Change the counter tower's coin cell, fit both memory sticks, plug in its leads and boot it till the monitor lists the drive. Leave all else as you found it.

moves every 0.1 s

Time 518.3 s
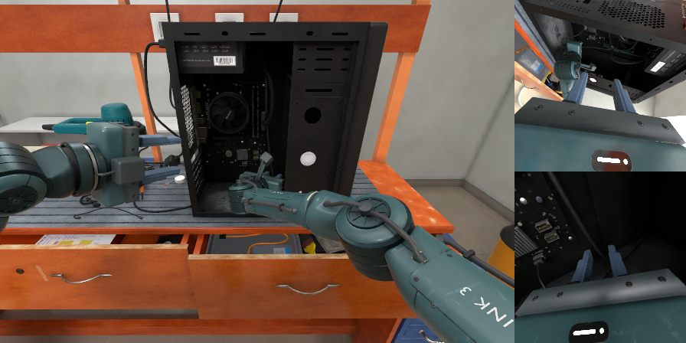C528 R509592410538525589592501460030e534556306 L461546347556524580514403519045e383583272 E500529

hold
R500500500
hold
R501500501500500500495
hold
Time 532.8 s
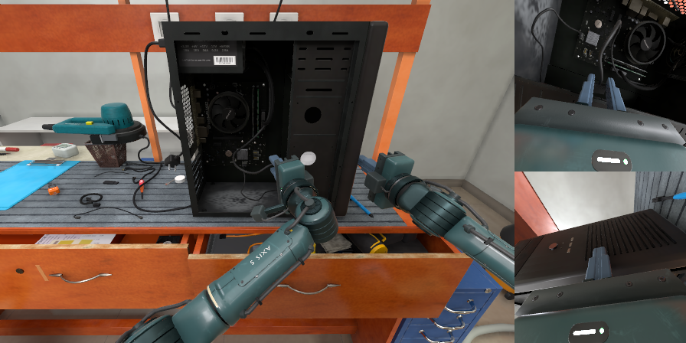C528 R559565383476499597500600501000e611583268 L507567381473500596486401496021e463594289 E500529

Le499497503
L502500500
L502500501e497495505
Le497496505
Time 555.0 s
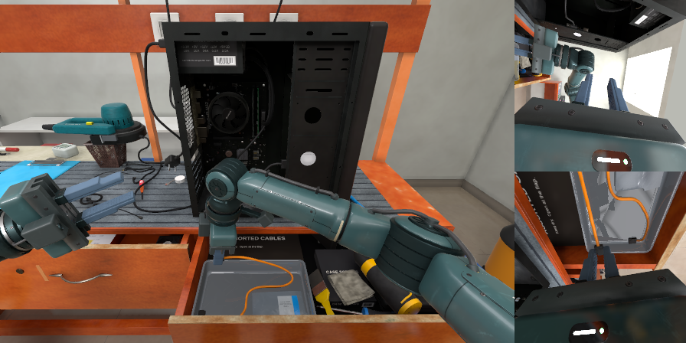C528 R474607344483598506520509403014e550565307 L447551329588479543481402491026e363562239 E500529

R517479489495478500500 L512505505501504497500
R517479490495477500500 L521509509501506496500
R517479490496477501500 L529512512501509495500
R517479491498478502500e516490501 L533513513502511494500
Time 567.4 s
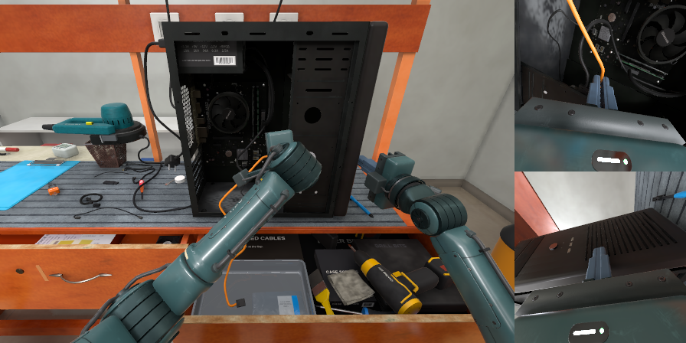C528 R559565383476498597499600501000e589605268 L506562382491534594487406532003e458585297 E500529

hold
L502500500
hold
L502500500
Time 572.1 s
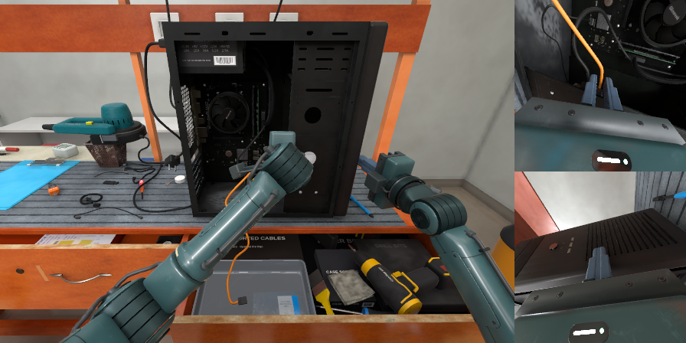C528 R559565383476498597499600501000e589605268 L509562382502534594502406533014e454585298 E500529

hold
hold
hold
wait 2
R504500486500499500500 L499497493
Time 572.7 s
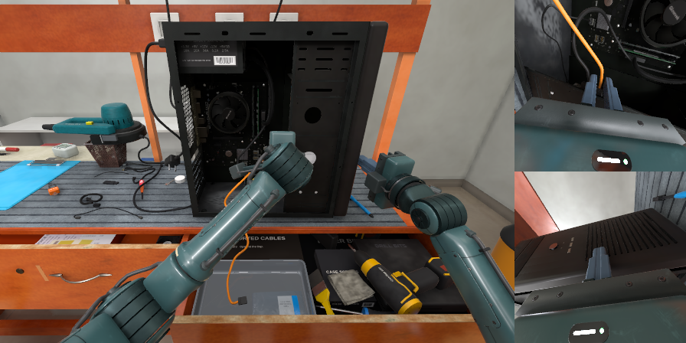C528 R559565383476498597499600501000e589605268 L509562382502534594502406533014e454585298 E500529

R506501471499496500530 L497494484
R495501462497487499500e538487473 L492490473501500499500
R478501461494479497500 L486489466503501496500
R467505463493477493500 L473491465507503488500
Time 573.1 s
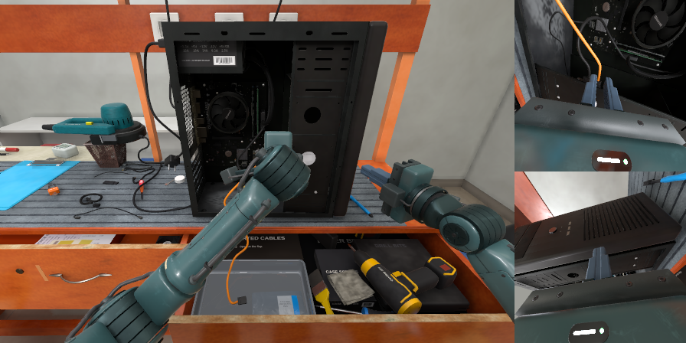C528 R556565369459503591501600497000e604600258 L505558371504531595500405531014e451590296 E500529

R463511468492479490500 L462493468512505481500
R457521475491482483500 L457494470514505479500
R452529480491486476500 L458495472513506478506
R451533482492489473500 L460497476509507477500
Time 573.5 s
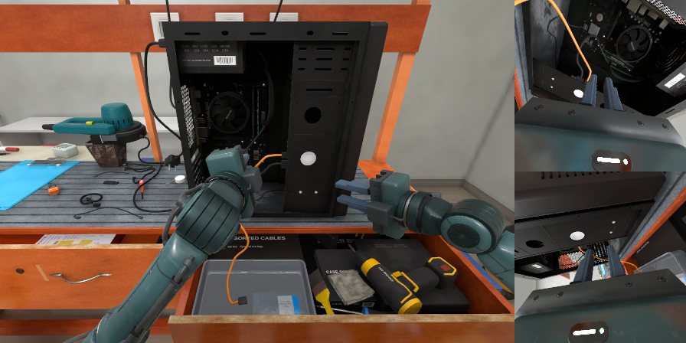C528 R537574357441527576528595487030e611590261 L488555358518510598473405515018e433606283 E500529

R452533483492489472500e479499535 L461498480503509477500
R453532483491489473500e472499539 L466500487497511477500
R453532482491489473500e467497542 L470503492492513478500
R454532482491489472500 L471504494489514478500
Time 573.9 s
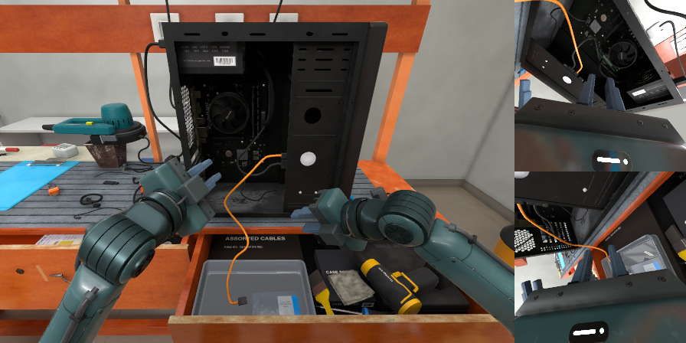C528 R516588349448560561566574484030e600589277 L473556351536504593445420524020e416611269 E500529

R454532482491489472500 L470503493488515477500
R457529483492490474500 L471503492489515477500
R459528484492490475500 L473502493490514478500
R459528483492490475500 L476501494491513480500
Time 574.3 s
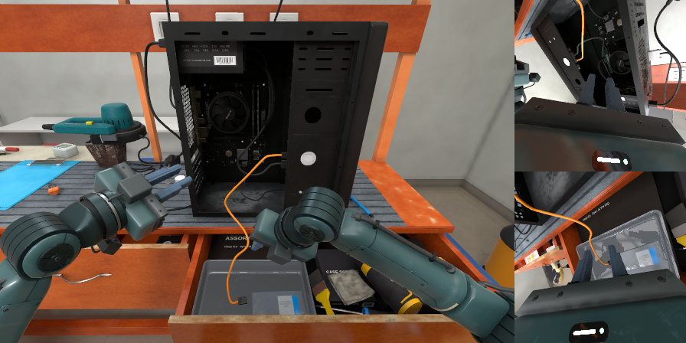C528 R497601342469584545591539490030e579585294 L461557348556503582431448549020e399608259 E500529

R458528483492490474500 L479501495492511483500e478491481
R462525485493491476500 L488501496495507490500
R470519487494492481500 L497500498
R483511492497496490500
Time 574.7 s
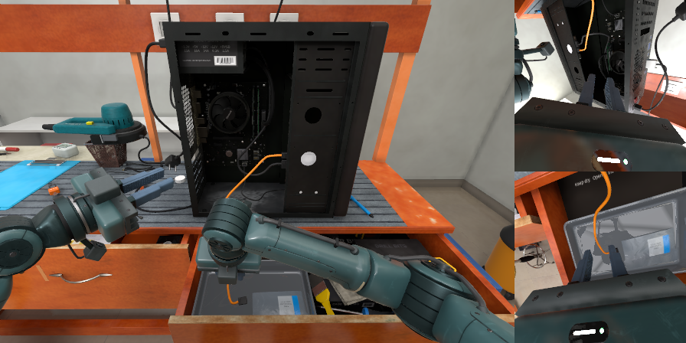C528 R481612335496594533600504501030e554580302 L455557347565499576429463560020e393605253 E500529

R494504497499499497500
R500500500
hold
hold
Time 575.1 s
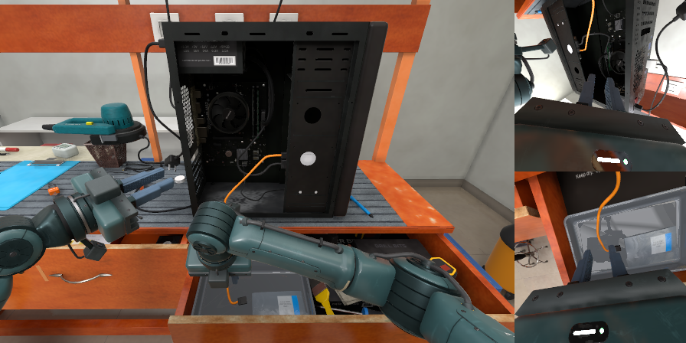C528 R479613335498595532600501502030e552579302 L455557347565499576429463560020e393605253 E500529

hold
R499508507500500500494
R499515514
R499519518
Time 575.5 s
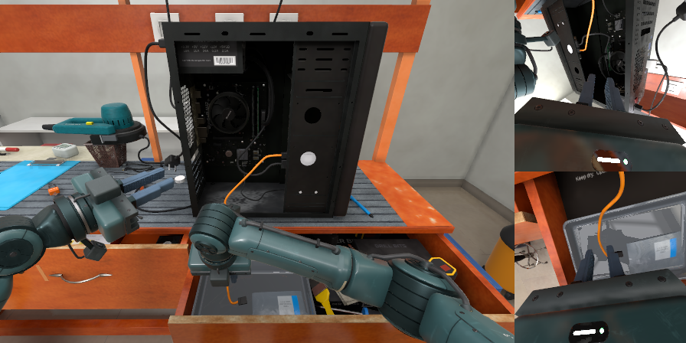C528 R479617339498595532600501502024e551580302 L455557347565499576429463560020e393605253 E500529

R498521519
R498520515
R500518510
R500516507
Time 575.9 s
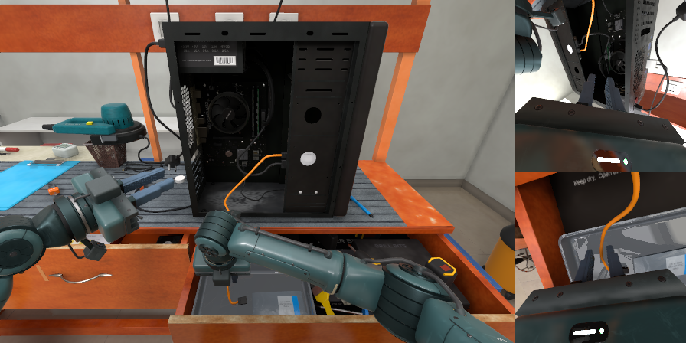C528 R478626345498595532600501502024e550582301 L455557347565499576429463560020e393605253 E500529

R500514506
R500508503
hold
hold
hold
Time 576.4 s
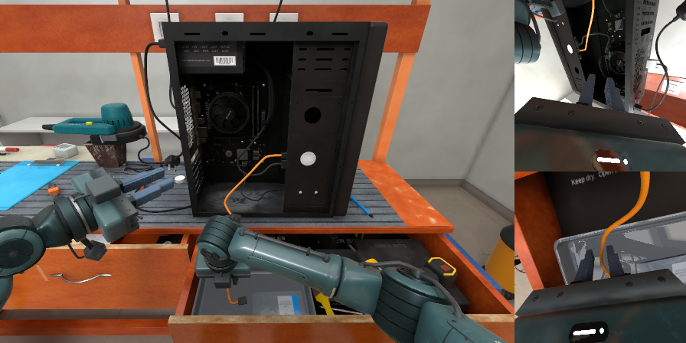C528 R478629346498595532600501502024e549583301 L455557347565499576429463560020e393605253 E500529

hold
R500500500500500500493
hold
R500500500500500500493
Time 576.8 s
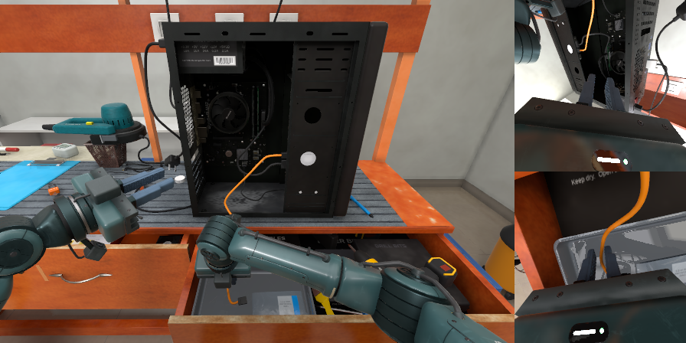C528 R478629346498595532600501502013e549583301 L455557347565499576429463560020e393605253 E500529

hold
R500500500500500500496
hold
R500500500500500500497
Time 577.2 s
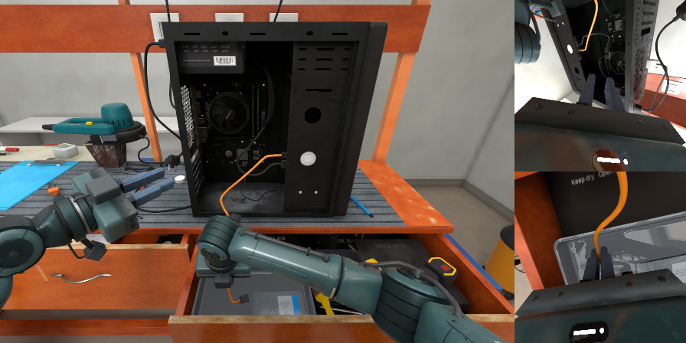C528 R478629346498595532600501502004e549583301 L455557347565499576429463560020e393605253 E500529

hold
hold
R500500500500500500504
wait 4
R500495500
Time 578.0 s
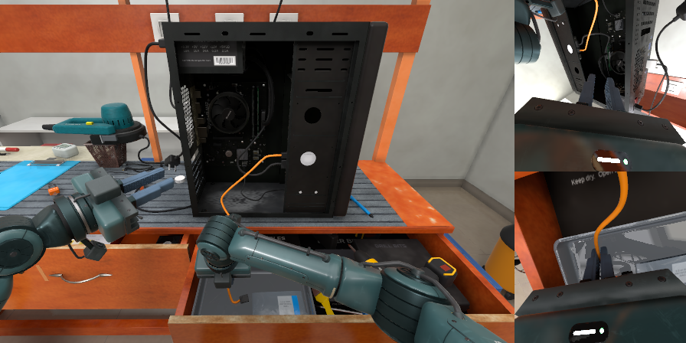C528 R478629346498595532600501502004e549583301 L455557347565499576429463560020e393605253 E500529

R500489499
R501480499
R501472499
R502469499500499500500
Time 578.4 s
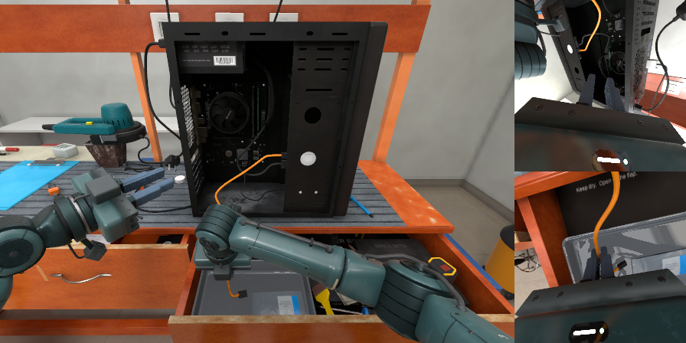C528 R479621345498595533600501502004e550580302 L455557347565499576429463560020e393605253 E500529

R502471499501498501500
R503474500506496503500
R504478500511493506500
R505480499515489508500
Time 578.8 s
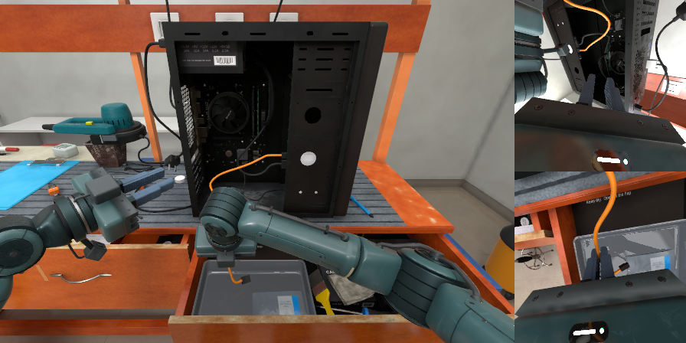C528 R480609345491591541599506509004e556577303 L455557347565499576429463560020e393605253 E500529

R505481499517487509500e535508494
R505481499518486509500
R505481499518487509500
R505481498518487509500
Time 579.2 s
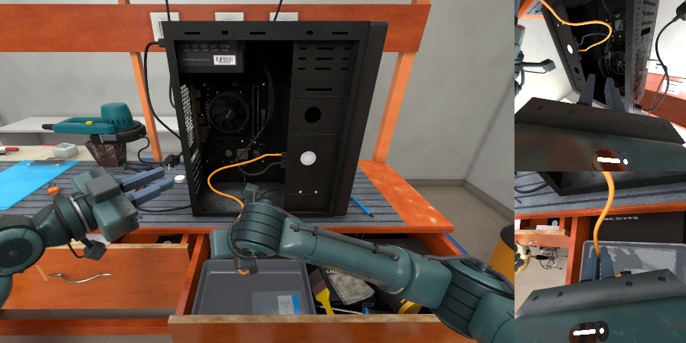C528 R482600344470575559594513531004e571579300 L455557347565499576429463561020e393605253 E500529

R505482498517487509500
R504482498517487509500
R504481497517487509500 L500501500
R505480496518487510500 L503504499498503500500
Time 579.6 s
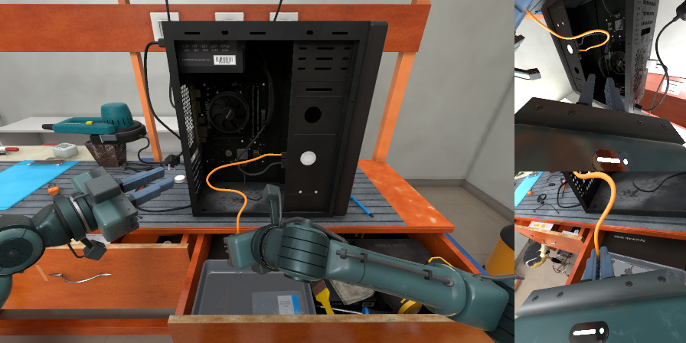C528 R484592343448552568584514553004e585581294 L455557347565499576429463560020e393605253 E500529

R506478496519486510500 L506507497495507500500
R506479495519486510500 L511512494492512499500
R506479495518486510500 L515517491490517499500
R505479495518487509500 L517520490489519499500
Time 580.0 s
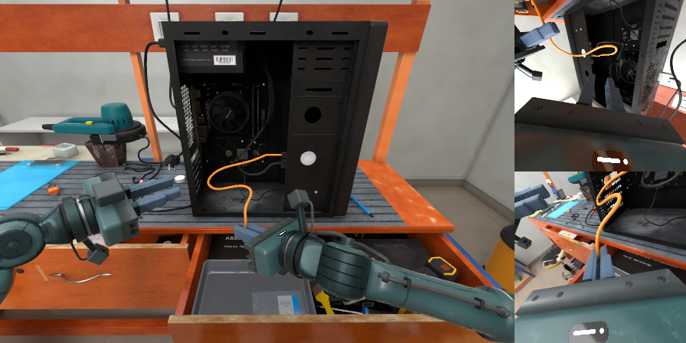C528 R487582341429524566569508572004e598582285 L459562344577506563441471575020e390602255 E500529

R504479495517488509500 L517520489488520499500
R501477495513490507500 L516519489488520499500
R498473496509493505500 L516518488488519499500
R495477498505496503500 L516517489489518499500
